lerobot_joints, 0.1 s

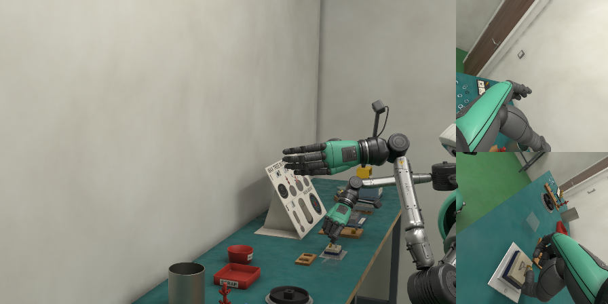R joints 93 59 -91 91 121 -55 -82, 552 -184 46, 30 8 -95, -11 99 5, 15, tips 17 26 106, 17 68 108, 7 43 74, -10 40 66, -22 39 59. L joints 26 68 39 133 39 -90 121, 440 447 468, 98 -15 -13, -15 -99 2, 96, tips 15 12 123, 21 -106 124, 4 -106 125, -13 -107 122, -28 -104 102. Torso joints 220. Base. Camera -75 1787 696, 46 -87 -16, -88 -47 1
{"right_j1.pos": 92.8, "right_j2.pos": 58.6, "right_j3.pos": -91.0, "right_j4.pos": 91.4, "right_j5.pos": 121.3, "right_j6.pos": -54.8, "right_j7.pos": -81.9, "right_grip.pos": 16, "right_thumb_x.pos": 16.8, "right_thumb_y.pos": 25.9, "right_thumb_z.pos": 106.1, "right_index_x.pos": 17.1, "right_index_y.pos": 68.2, "right_index_z.pos": 107.6, "right_middle_x.pos": 6.6, "right_middle_y.pos": 43.4, "right_middle_z.pos": 74.0, "right_ring_x.pos": -9.7, "right_ring_y.pos": 40.0, "right_ring_z.pos": 66.1, "right_little_x.pos": -21.5, "right_little_y.pos": 39.4, "right_little_z.pos": 59.3, "left_j1.pos": 25.7, "left_j2.pos": 68.0, "left_j3.pos": 38.8, "left_j4.pos": 132.8, "left_j5.pos": 39.0, "left_j6.pos": -90.4, "left_j7.pos": 120.6, "left_grip.pos": 100, "left_thumb_x.pos": 15.0, "left_thumb_y.pos": 12.0, "left_thumb_z.pos": 123.1, "left_index_x.pos": 21.1, "left_index_y.pos": -105.7, "left_index_z.pos": 124.2, "left_middle_x.pos": 4.0, "left_middle_y.pos": -106.2, "left_middle_z.pos": 125.3, "left_ring_x.pos": -12.6, "left_ring_y.pos": -106.9, "left_ring_z.pos": 121.5, "left_little_x.pos": -28.2, "left_little_y.pos": -104.4, "left_little_z.pos": 102.2, "t1.pos": 220.1, "forward.pos": 0.0, "left.pos": 0.0, "turn_left.pos": 0.0}

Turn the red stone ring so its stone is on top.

{"right_j1.pos": 91.4, "right_j2.pos": 58.7, "right_j3.pos": -91.2, "right_j4.pos": 91.6, "right_j5.pos": 120.9, "right_j6.pos": -53.5, "right_j7.pos": -82.5, "right_grip.pos": 16, "right_thumb_x.pos": 16.8, "right_thumb_y.pos": 26.1, "right_thumb_z.pos": 106.1, "right_index_x.pos": 17.0, "right_index_y.pos": 68.3, "right_index_z.pos": 107.6, "right_middle_x.pos": 6.6, "right_middle_y.pos": 43.4, "right_middle_z.pos": 73.5, "right_ring_x.pos": -9.7, "right_ring_y.pos": 40.4, "right_ring_z.pos": 65.8, "right_little_x.pos": -21.4, "right_little_y.pos": 39.4, "right_little_z.pos": 59.4, "left_j1.pos": 25.7, "left_j2.pos": 68.0, "left_j3.pos": 38.8, "left_j4.pos": 132.8, "left_j5.pos": 39.0, "left_j6.pos": -90.3, "left_j7.pos": 120.6, "left_grip.pos": 100, "left_thumb_x.pos": 15.0, "left_thumb_y.pos": 11.9, "left_thumb_z.pos": 123.1, "left_index_x.pos": 21.1, "left_index_y.pos": -105.6, "left_index_z.pos": 124.2, "left_middle_x.pos": 4.0, "left_middle_y.pos": -106.2, "left_middle_z.pos": 125.3, "left_ring_x.pos": -12.6, "left_ring_y.pos": -106.9, "left_ring_z.pos": 121.5, "left_little_x.pos": -28.2, "left_little_y.pos": -104.4, "left_little_z.pos": 102.2, "t1.pos": 220.1, "forward.pos": -0.1, "left.pos": 0.0, "turn_left.pos": 0.0}
